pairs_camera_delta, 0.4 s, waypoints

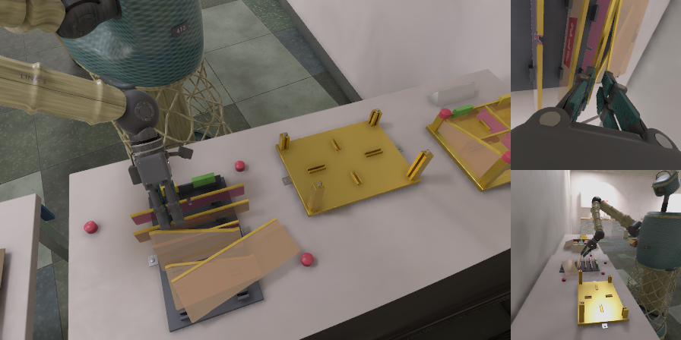R -183 102 703, 21 93 29, 24 24 -94, 15. Base. Camera 736, -1 -58 -82

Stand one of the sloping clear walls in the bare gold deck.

position x=+10 y=+31 z=+12 rotation rx=+0.0 ry=+0.2 rz=+0.5 | base forward=+0 left=+0 turn_left=+0.0
